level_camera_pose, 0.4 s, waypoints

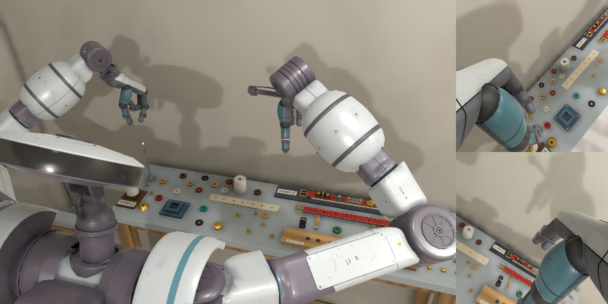R 137 631 1000, 0 100 0, 29 0 96, 119, tips 21 -14 152, 30 130 154, 6 130 155. L -372 683 1233, -7 97 -25, -64 -24 -73, 11, tips 22 -35 152, 24 -79 154, 9 -54 92. Camera 1934, -4 57 82, 100 7 0
R534658500500600500529500596119t500500500i500500500m500500500 L407671558493597475436476427011t500500500i500500500m500500500

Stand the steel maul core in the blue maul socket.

L394696585510595470422488439017t499503502i499495501m500500502
